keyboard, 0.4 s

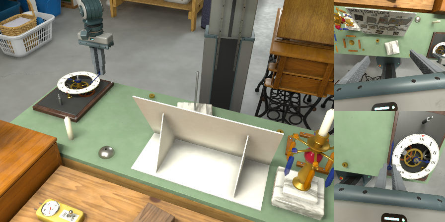R -265 670 1136, 1 100 0, -94 1 35, 14. L 116 254 861, 0 100 0, -99 0 17, 128. Base. Camera 788, 1 61 79, 100 -1 0

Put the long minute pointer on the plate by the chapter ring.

R> a72 f3 w6 e1 x14
